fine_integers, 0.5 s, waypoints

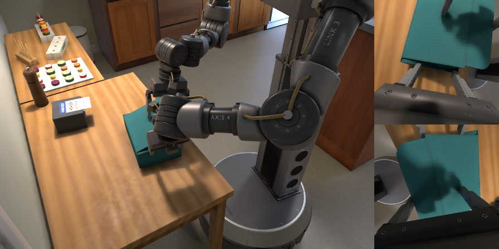R 410 -31 92, 18 9 -98, 98 -1 18, 110. L 460 104 70, -1 -48 -88, -100 2 0, 76. Base. Camera 625 727 707, -27 -71 -65, -93 37 -2
40953,-3066,9244,21725,21638,2928,11000,46041,10373,6996,19178,-19606,4950,7559,0,0,0

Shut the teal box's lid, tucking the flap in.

41761,-3052,8621,22105,21904,1968,11000,45988,10191,5521,19200,-19824,4738,7569,-2,0,3
